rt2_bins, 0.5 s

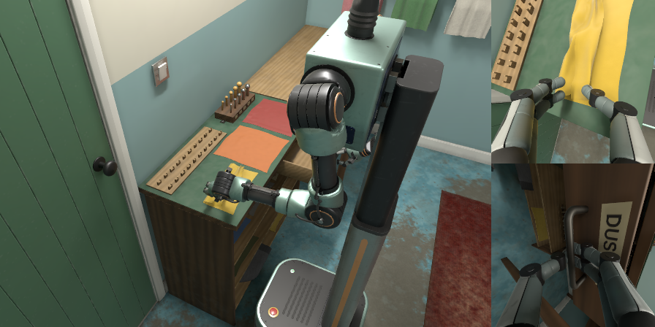R 123 -485 704, 77 0 -64, 64 0 77, 0, tips 0 -7 144, 12 -1 143, -12 0 143. L 417 90 856, 41 -46 -79, -91 -21 -35, 24, tips 0 22 145, 12 -20 146, -12 -20 147. Base. Camera -90 890 1828, 33 -68 -66, -89 -45 1

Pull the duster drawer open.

0 104 128 129 128 128 128 255 128 128 128 128 128 128 128 128 128 128 128 128 128 128 128 205 128 128 128 128 128 128 128 128 128 128 128 128
